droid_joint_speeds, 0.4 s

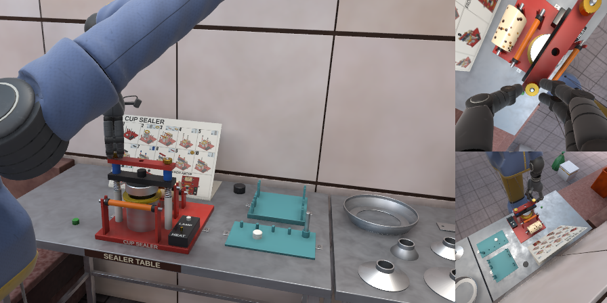R joints 131 31 -122 127 -63 22 -28, 600 -122 264, 0 0 -100, -88 -48 0, 30, tips 0 -27 177, 15 25 178, -15 26 178. Torso joints 611. Base. Camera -452 -700 659, 93 20 -32, 22 -97 4

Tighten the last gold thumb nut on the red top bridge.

[0.07, -0.04, -0.09, 0.02, 0.09, 0.00, -1.77, 0.80, 0.000, 0.000, 0.000, 0.000, 0.000, 0.000, 0.000, 0.000, 0.000, -0.001, 0.000, 0.000, 0.000]
